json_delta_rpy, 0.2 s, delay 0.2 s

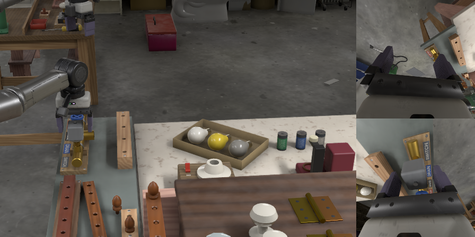R 444 -336 135, 0 0 -100, -100 4 0, 75. L 445 151 283, 0 -2 -100, 67 -74 2, 94. Base. Camera 588 -1935 927, 9 90 -44, 100 -10 0

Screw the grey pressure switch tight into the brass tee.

{"right": {"position": {"x": 0.0, "y": 0.2, "z": 13.4}}}
